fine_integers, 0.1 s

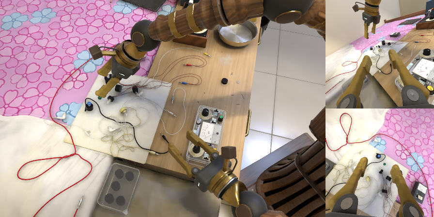R 628 -523 138, 57 -27 -78, -43 -90 0, 60. L 526 -253 128, 18 -98 -12, -98 -16 -11, 45. Camera 703 -27 731, -26 -47 -84, -88 48 0
62789,-52257,13752,27591,-6230,9730,6041,52619,-25304,12791,13820,-12933,13490,4531

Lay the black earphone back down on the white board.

done
